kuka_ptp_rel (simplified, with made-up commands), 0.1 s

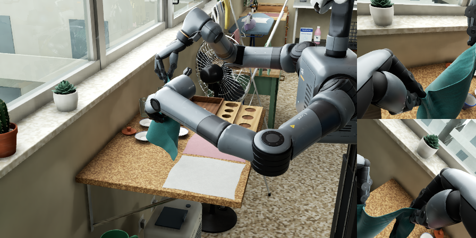R joints 66 49 -37 115 57 -99 62, 585 -81 344, -1 7 -100, 100 6 -1, 0, tips 15 44 124, 24 52 125, 6 54 125, -13 48 121. L joints 55 57 -44 93 -89 50 -141, 589 15 254, -17 -64 -75, -97 22 3, 0, tips 10 -44 122, 23 -45 123, 6 -54 127, -13 -47 121. Torso joints 735. Base. Camera 448 1346 794, 6 -92 -39, -100 -7 0

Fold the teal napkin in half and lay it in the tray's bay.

R: PTP_REL {A1 -0.39, A2 0.19, A3 0.11, A4 0.76, A5 -0.03, A6 -0.16, A7 0.36}
L: PTP_REL {A1 1.60, A2 1.34, A3 -0.38, A4 1.36, A5 -1.55, A6 1.86, A7 2.25}
